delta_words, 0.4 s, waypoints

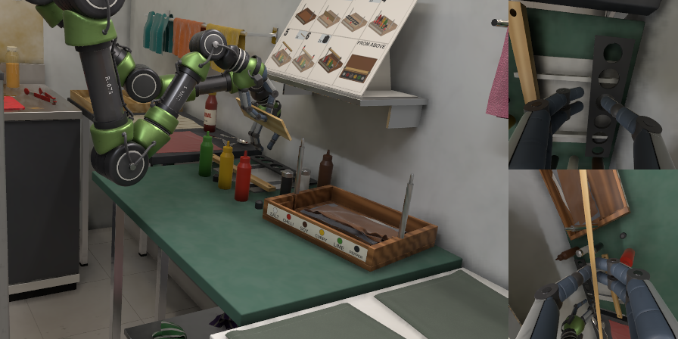R 55 273 1435, 44 88 19, -81 48 -34, 0, tips 0 -8 144, 12 9 146, -12 9 146. L 79 447 1789, 1 100 1, 84 -1 54, 24, tips 0 20 145, 12 -21 146, -12 -21 146. Base. Camera 532, 3 28 96, 100 -10 0

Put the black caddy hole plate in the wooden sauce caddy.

R right 1 up 1 near 1 tipaway 0t500519490i500484492m500482491 L right 11 down 31 near 14 tipaway 0 close 1t500501501i500502501m500502501 B500500500
